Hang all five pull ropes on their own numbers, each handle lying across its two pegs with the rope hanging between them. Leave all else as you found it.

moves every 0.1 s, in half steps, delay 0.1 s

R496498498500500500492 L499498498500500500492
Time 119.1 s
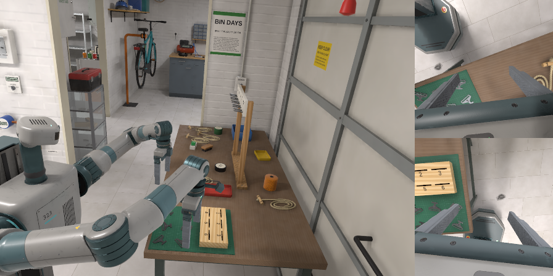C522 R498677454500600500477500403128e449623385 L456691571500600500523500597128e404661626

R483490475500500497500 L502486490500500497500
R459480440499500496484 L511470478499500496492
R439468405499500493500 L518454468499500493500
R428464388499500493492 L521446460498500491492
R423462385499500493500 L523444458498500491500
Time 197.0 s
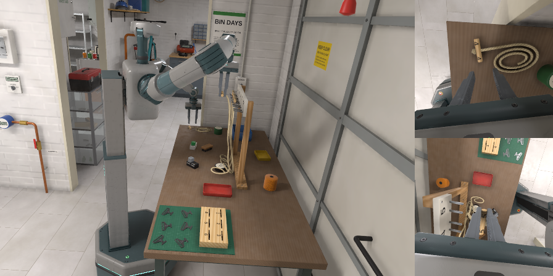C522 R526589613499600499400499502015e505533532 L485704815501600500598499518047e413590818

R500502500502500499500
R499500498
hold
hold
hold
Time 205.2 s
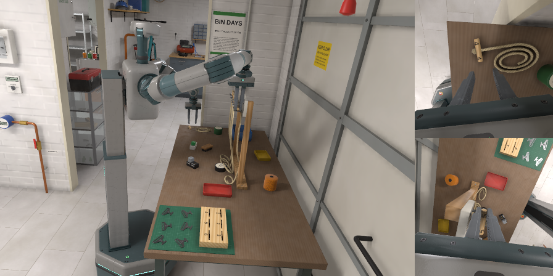C522 R548607613500600500401500490015e514542534 L485704815501600500598499518047e413590818

R500504497500500500506
hold
hold
hold
hold
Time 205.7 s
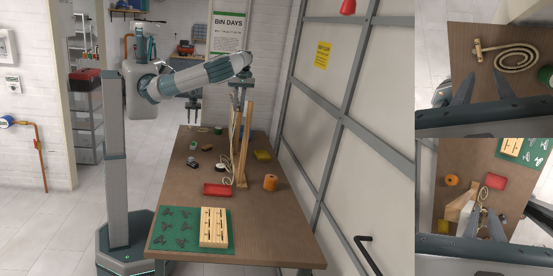C522 R548607612500600500401500489021e514543534 L485704815501600500598499518047e413590817

hold
hold
hold
hold
hold
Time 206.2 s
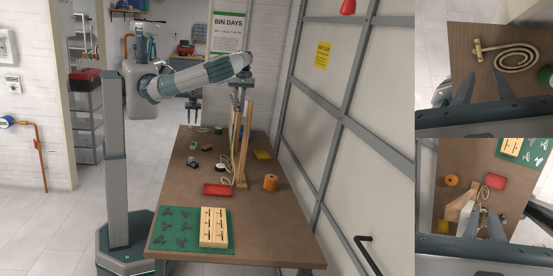C522 R548607612500600500401500489021e514543534 L485704815501600500598499518047e413590817

hold
hold
hold
hold
hold
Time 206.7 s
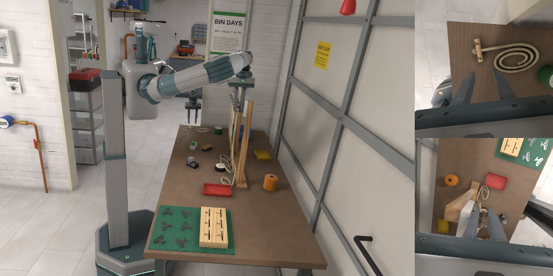C522 R548607612500600500401500489021e514543534 L485704815501600500598499518047e413590817

hold
hold
L486528521501498502500
L476556540501496502500
L475574543
L485572530
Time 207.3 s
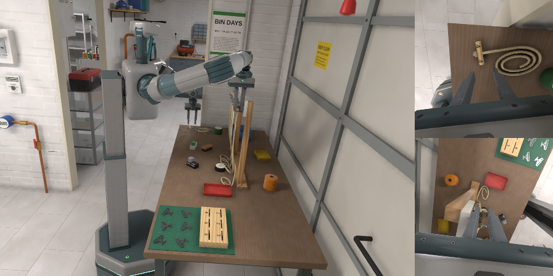C522 R548607613500600500401500489021e514543534 L484708818500600500598500519047e414592817

L494558512
L498542504
L500524500
hold
hold
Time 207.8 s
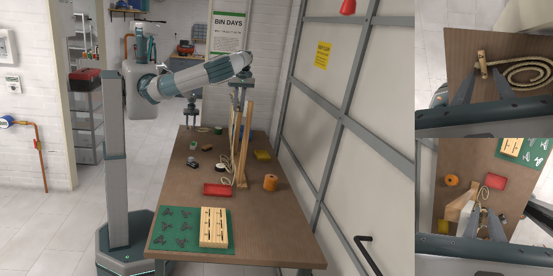C522 R548607612500600500401500489021e514543534 L482720822500600500598500520047e417598816

L499500498
L499500498501500502460
L499498498501500502460
L500498497500500500460
L500498497500500500485e507496499
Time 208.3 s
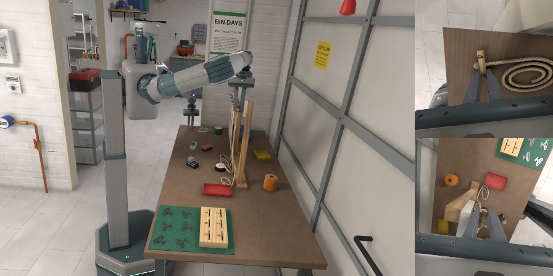C522 R548607612500600500401500489021e514543534 L482721822500600500598500520015e417598816

hold
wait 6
L500496497
hold
hold
hold
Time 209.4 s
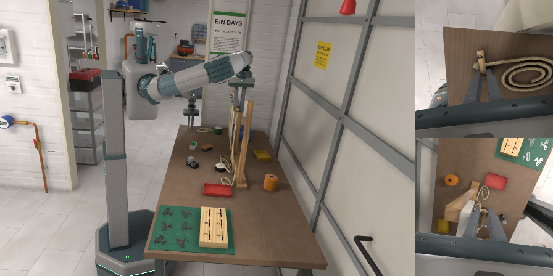C522 R548607612500600500401500489021e514543534 L482721822500600500598500520015e418598816

R502492499 L502452499
R502476499 L503404497
R496446495 L505360493e455440511
R482420491 L506344488
R449428475e467474481 L509336482497502500500
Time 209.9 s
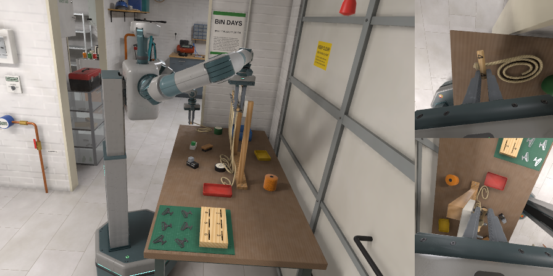C522 R548602612500600501401500490021e514542534 L483705821500600501598500520015e412592818

R415456455500500500506 L511334478498504501500
R411498425 L511332476498504501500
R431528399500500500512 L513332474e482454499
R461552382 L513332474498504501500e490448498
R486566375500500503507 L516332475
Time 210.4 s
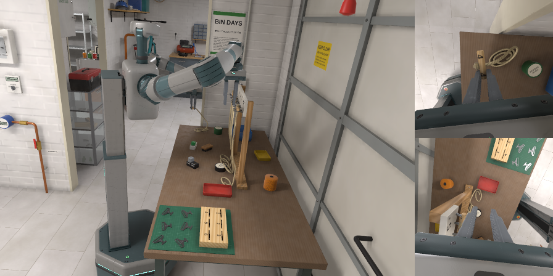C522 R534598600501600501401501490034e504544523 L485670818501600500598499518015e403582818

R499572375 L514332476500504503500
R505572375498500501507 L514332476501504502500
R505572375 L514332476501504502500e522446492
R501568381 L512332477500504500500e525440490
R501548415 L512332477498504501500e531436488
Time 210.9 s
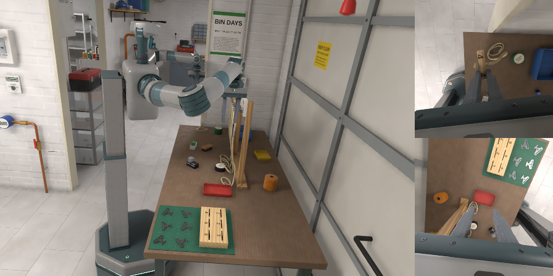C522 R535613574500600501401500490048e491568506 L489636813500600500599499515015e403571817

R499526454 L512334477498504501500e534434485
R500508484 L514336476e542430482
L514338476500504500500e544426478
L515340465501504502500
L514344447501504502500e546412465
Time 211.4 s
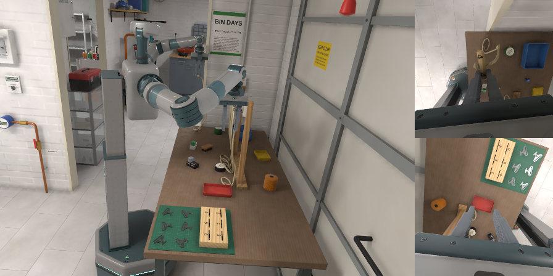C522 R535618566500600500401500490048e485578502 L492601808500600500599500513015e409557814

L516360421500504500500e545410461
L517380397500504500500e547418460
L518412372500504500500e547434462
L520442356500504500500e552444463
L520468343500504500500e554450462
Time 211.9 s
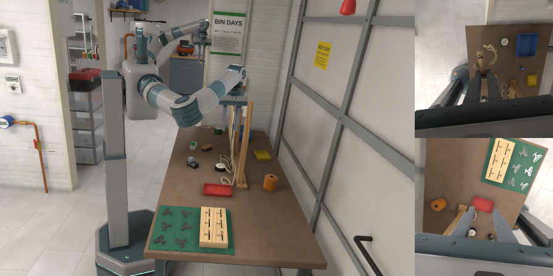C522 R535618565500600500401500490048e485578502 L496575788500600501600500510015e418540807

L517486337498504501500e555454460
L516496335497504500500e560454457
L517502333497504500500e564454451
L517504333e568454445
L517504333497504500500e574452435
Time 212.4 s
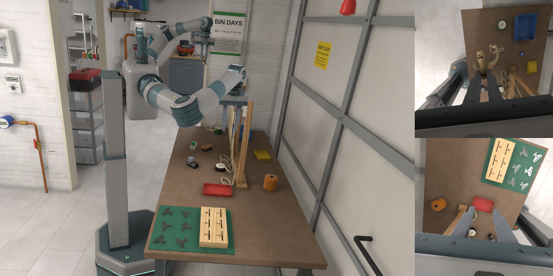C522 R535618565500600500401500490048e485577502 L500572754500600501600500507015e429529798

L518502334e576452428
L518502334497504500500e578452419
L517502333e579454410
L515502334497504500500e579456403
L516502335e578460396
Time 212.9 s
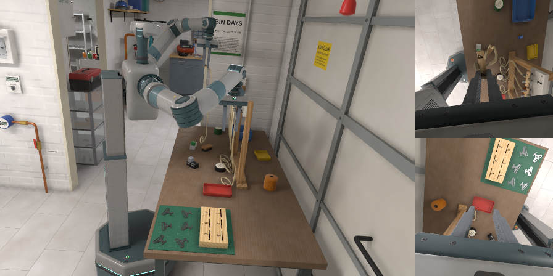C522 R535618565500600500401500490048e485578502 L504573719499600501600501505015e445518782

L516502335e577464389
L518502334497504497500e575468380
L518504334e572474375
L518502334499504498500e568480368
L518502334e563486362
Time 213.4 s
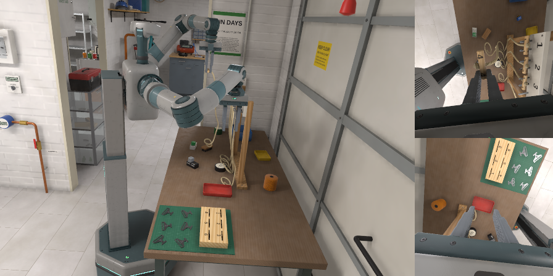C522 R535618565500600500401500490048e485577502 L508574684500600501600500502015e460510757

L518504334497504500500e558492358
L520506337e554498356
L528514344e552510358
L537524355499502498500e552524360
L556544378499502498500e556542375
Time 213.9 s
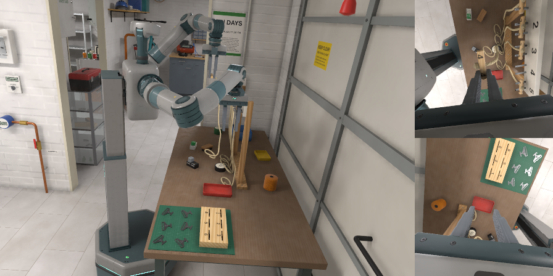C522 R535618565500600500401500490048e486577502 L513575649499600501600501500015e472508727

L570562405e557556392
L579574442497502497500e557564424
L577576471e549562450
L555554492
hold
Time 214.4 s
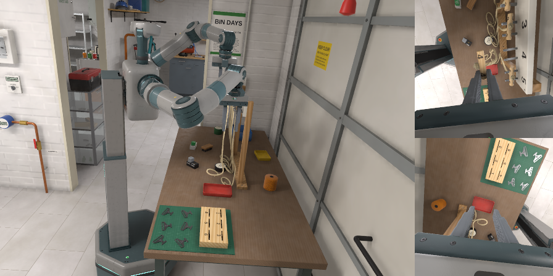C522 R535618565500600500401500490048e486577502 L528589633499600500600501499015e483518706

hold
L498500501
L498498501500500500500
hold
hold
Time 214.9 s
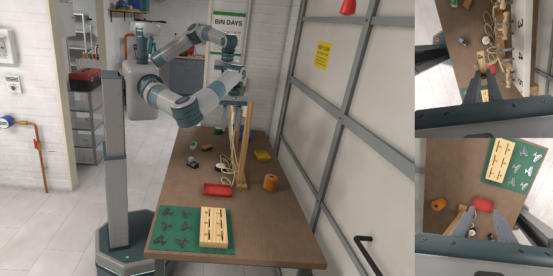C522 R535618565500600500401500490048e486577502 L530591633500600500600500499015e485521705

L497500503
hold
hold
R494494502
hold
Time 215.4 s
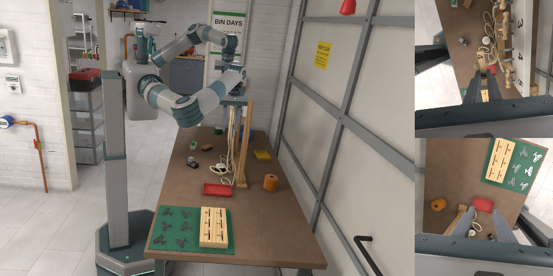C522 R535618565500600500401500490048e486577502 L530591633500600500600500499015e485521706

hold
hold
hold
hold
hold
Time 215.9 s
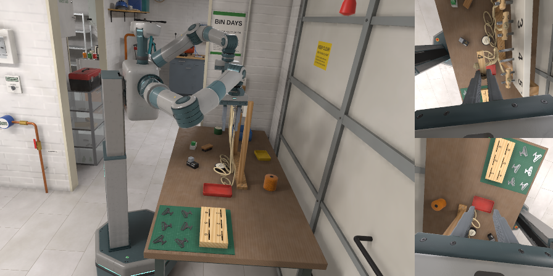C522 R535618565500600500401500490048e486577502 L530591633500600500600500499015e485521706

hold
hold
hold
hold
hold
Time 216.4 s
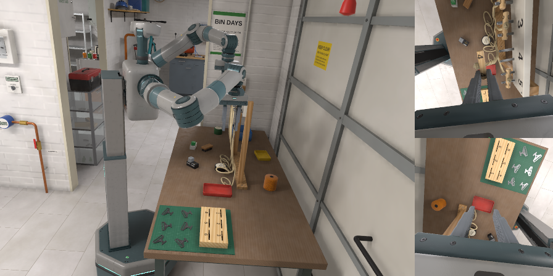C522 R535618565500600500401500490048e486577502 L530591633500600500600500499015e485521706

hold
hold
hold
hold
hold
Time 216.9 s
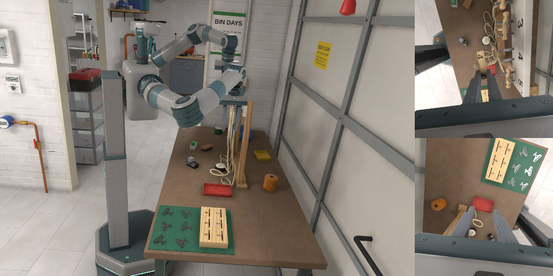C522 R535618565500600500401500490048e486577502 L530591633500600500600500499015e485521706

hold
hold
hold
hold
hold
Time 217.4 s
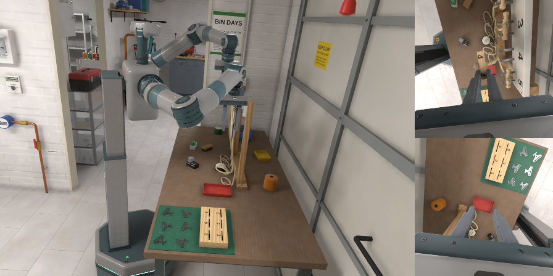C522 R535618565500600500401500490048e486577502 L530591633500600500600500499015e485521706

hold
hold
hold
L501502502500498500500
L522524502500486500500
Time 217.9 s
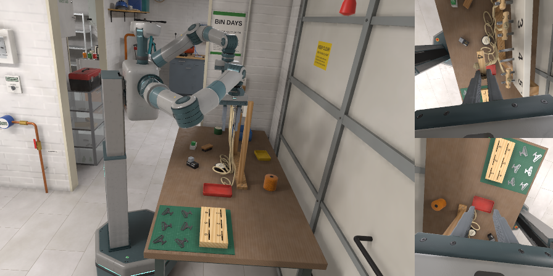C522 R535618565500600500401500490048e486577502 L530591633500600500600500499015e485521706

L549548504500476500500
R497498503 L569562503500478500500e533552468
L579562503
L568552502500496497500
L551540503
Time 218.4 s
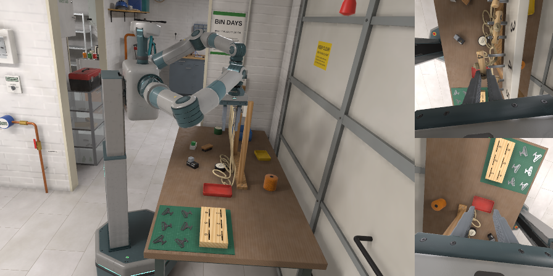C522 R535618566500600500401500490048e486577502 L541600633499600500599501510015e490528701

L530528502
L515518503
L504512502
L500506503500500500510
L498502501500500500507
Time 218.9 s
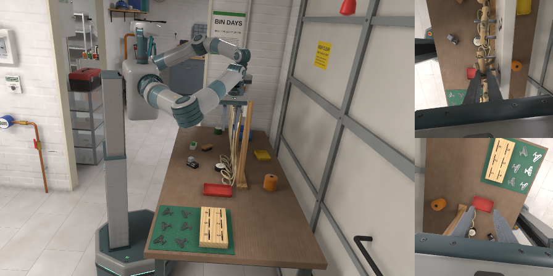C522 R534618566500600500401500490048e486577502 L548607633500600500599500510015e493535699

hold
hold
hold
hold
hold
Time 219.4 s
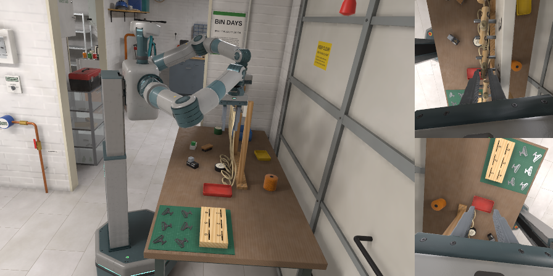C522 R534618566500600500401500490048e486577502 L548607633500600500599500510022e493535698

hold
hold
hold
hold
hold
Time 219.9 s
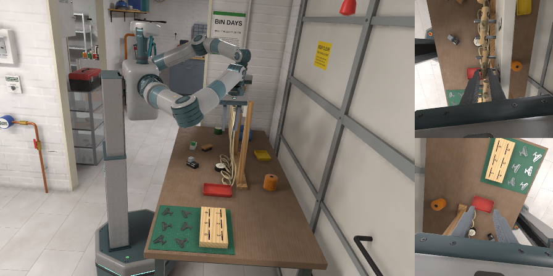C522 R534618566500600500401500490048e486577502 L548607633499600500599501510022e493535698

hold
hold
hold
hold
hold
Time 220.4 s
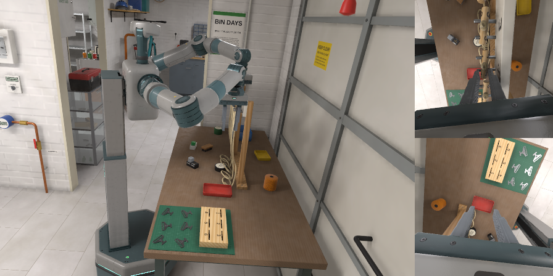C522 R535618566500600500401500490048e486577502 L548607633499600500599501510022e493535698

hold
L496490501
L496474501
L491446502e486478489
L478424502
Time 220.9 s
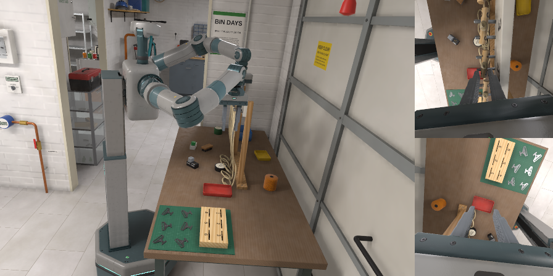C522 R535618566500600500401500490048e486577502 L548606633499600500599500510022e493535698

L441432504
L403452504e465440536
L376472505e459434551
L364480510500500500506e455434552
L366472518e453436553
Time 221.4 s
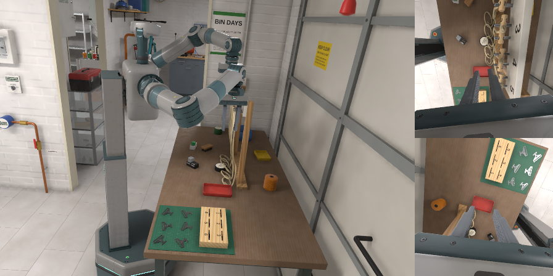C522 R535618566500600500401500490048e486577502 L533594633501600500599499510022e486523703

L372456529498500501510e448438557
L387436545e445442562
L400422558500500503511e442446568
L410412567e442450568
L420412567
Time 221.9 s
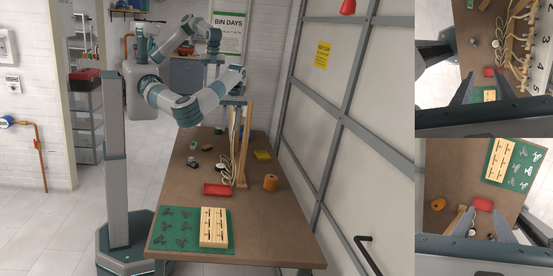C522 R535618565500600500401500490048e486577502 L511585640501600500599499510048e474509717

L444436548
hold
L489486509
L497496503
hold
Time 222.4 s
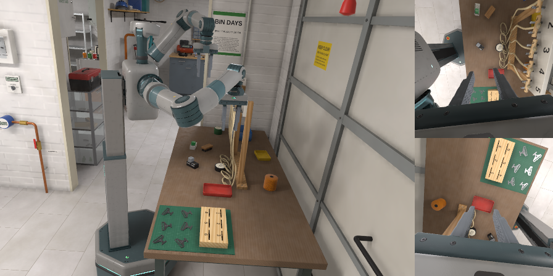C522 R535618566500600500401500490048e486577502 L501573648500600500599500510048e466503727

hold
hold
hold
L494498505
L492498506
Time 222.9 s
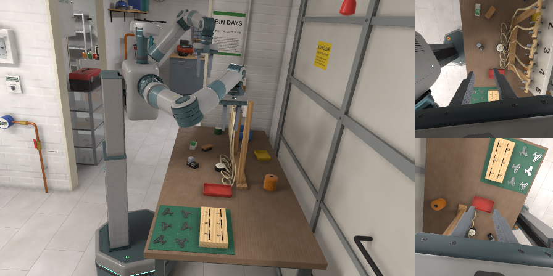C522 R534618566500600500401500490048e486577502 L501573649500600500599500510048e466503727

hold
hold
hold
hold
hold
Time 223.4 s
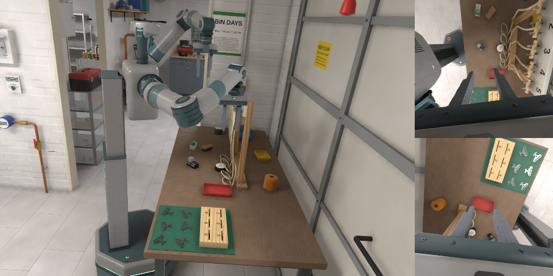C522 R535618566500600500401500490048e486577502 L500573649500600500599500510048e466503728

hold
hold
hold
hold
hold
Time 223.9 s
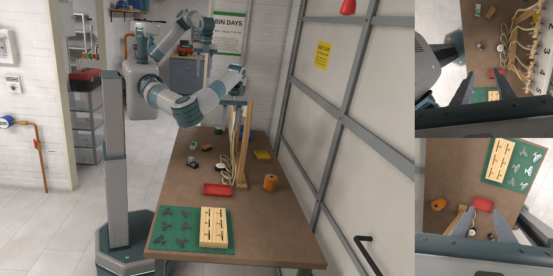C522 R535618566500600500401500490048e486577502 L500573649500600500599500510048e466503728

done
